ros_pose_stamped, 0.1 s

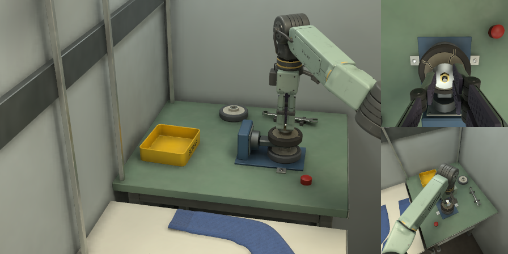R 683 -113 115, 0 0 -100, 10 99 0, 24. Camera 726 1209 766, 14 -88 -45, -99 -14 -3
pose: {position: {x: 0.6835, y: -0.1129, z: 0.1147}, orientation: {x: 0.052, y: 0.999, z: 0.000, w: 0.000}}
gripper: {position: 0.0239}

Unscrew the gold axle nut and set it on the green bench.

pose: {position: {x: 0.6835, y: -0.1129, z: 0.1127}, orientation: {x: 0.048, y: 0.999, z: 0.000, w: 0.000}}
